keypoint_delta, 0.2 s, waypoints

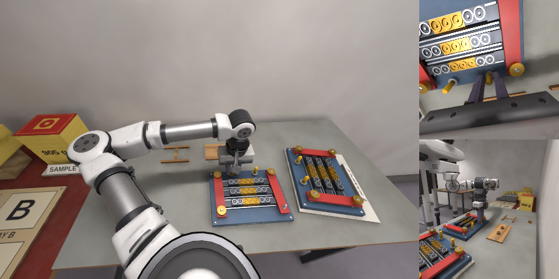R 83 498 330, 0 100 0, -100 0 -8, 22. Base. Camera 552, 0 71 70, 100 0 0

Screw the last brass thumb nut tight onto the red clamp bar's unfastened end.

R493470508521500502479500499 B500500500
